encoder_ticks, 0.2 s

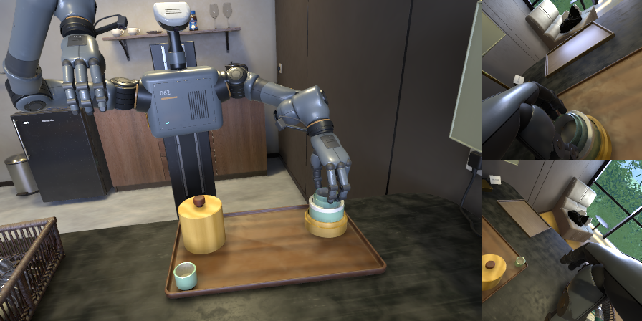R joints 78 72 -33 91 -104 97 -148, 569 -214 362, 0 0 -100, 100 0 0, 96, tips 17 -13 122, 29 106 123, 6 107 125, -18 107 121. L joints 49 56 -40 95 48 -72 43, 695 253 107, 1 0 -100, -100 -1 -1, 52, tips 17 -12 124, 27 -79 125, 6 -80 125, -13 -42 56. Torso joints 545. Camera 1235 -99 453, -89 24 -38, 29 95 -7
2931,2871,1675,3089,870,3149,368,96,17,-13,122,29,106,123,6,107,125,-18,107,121,2610,2682,1591,3126,2598,1229,2533,52,17,-12,124,27,-79,125,6,-80,125,-13,-42,56,545

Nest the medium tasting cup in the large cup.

2930,2871,1675,3089,870,3148,368,96,17,-13,122,29,106,124,6,107,125,-18,107,121,2619,2681,1593,3125,2602,1219,2533,65,17,-5,124,28,-87,125,6,-90,125,-13,-41,61,545
